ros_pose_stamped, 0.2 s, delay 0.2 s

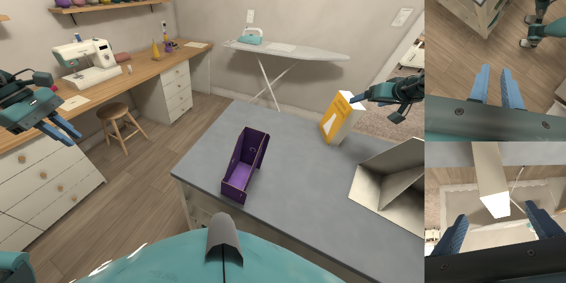R 651 -529 235, 71 -8 -70, 12 99 2, 85. L 402 391 246, 1 -37 -93, -100 2 -2, 18. Base. Head 3 45. Camera 111 4 540, 71 4 -70, 5 -100 0
right_pose: {position: {x: 0.6509, y: -0.5290, z: 0.2346}, orientation: {x: 0.060, y: 0.920, z: -0.016, w: 0.386}}
right_gripper: {position: 0.0851}
left_pose: {position: {x: 0.4018, y: 0.3910, z: 0.2463}, orientation: {x: 0.686, y: -0.703, z: 0.139, w: 0.128}}
left_gripper: {position: 0.0181}
base: {forward: 0.0000, left: 0.0000, turn_left: 0.000}
head: {pan: 0.050, tilt: 0.779}

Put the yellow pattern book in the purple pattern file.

right_pose: {position: {x: 0.6558, y: -0.5283, z: 0.2283}, orientation: {x: 0.061, y: 0.920, z: -0.016, w: 0.386}}
left_pose: {position: {x: 0.4018, y: 0.3911, z: 0.2463}, orientation: {x: 0.686, y: -0.703, z: 0.139, w: 0.128}}
base: {forward: -0.0001, left: 0.0002, turn_left: 0.000}
head: {pan: 0.048, tilt: 0.778}
